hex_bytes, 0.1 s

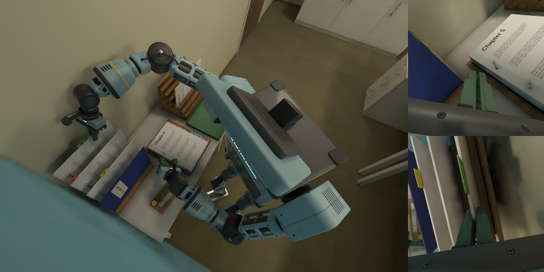R -426 782 409, -18 94 -30, -88 -2 48, 4. L -164 1007 397, -49 44 75, 80 58 18, 4. Base. Camera 1126, 5 87 48, 100 -6 0

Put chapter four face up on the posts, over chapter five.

8248017A0800800800FFF800800800800800800F03800800800
